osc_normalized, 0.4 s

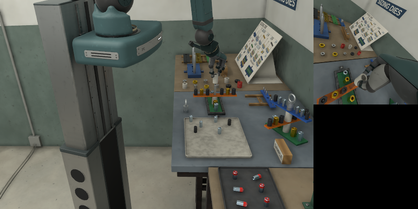R 286 476 163, -9 6 -99, 59 81 0, 10, tips 16 29 124, 15 63 126, 7 44 63. Base. Camera 507 -787 662, -34 82 -46, 93 36 -4

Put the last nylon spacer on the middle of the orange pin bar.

[0.002, -0.002, -0.147, 0.000, 0.000, 0.000, 1.00, 0.000, 0.000, 0.000, 0.000, 0.000, 0.000, 0.000, 0.000, 0.000, 0.000, 0.000, 0.000]
